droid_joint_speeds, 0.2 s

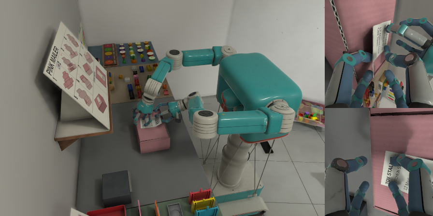R joints 94 24 -74 68 74 -79 -74, 601 -29 884, 34 2 -94, -70 67 -24, 56, tips 0 -35 123, 34 0 123, 0 34 123, -35 0 123. L joints 97 21 -92 109 26 -86 -18, 501 -45 891, 86 -17 -48, 43 73 53, 34, tips 0 24 123, 24 0 123, 0 -24 123, -23 0 123. Torso joints 342. Base. Camera 659 878 1721, -15 -75 -64, -98 19 0

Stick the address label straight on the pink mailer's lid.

[-0.01, 0.01, 0.01, 0.01, 0.01, 0.01, -0.05, 0.49, 0.000, 0.000, 0.000, 0.000, 0.000, 0.000, 0.000, 0.000, 0.000, 0.000, 0.000, 0.000, 0.00, 0.00, 0.00, 0.00, 0.00, 0.00, 0.00, 0.73, 0.000, 0.000, 0.000, 0.000, 0.000, 0.000, 0.000, 0.000, 0.000, 0.000, 0.000, 0.000, 0.000, 0.000, 0.000, 0.00]
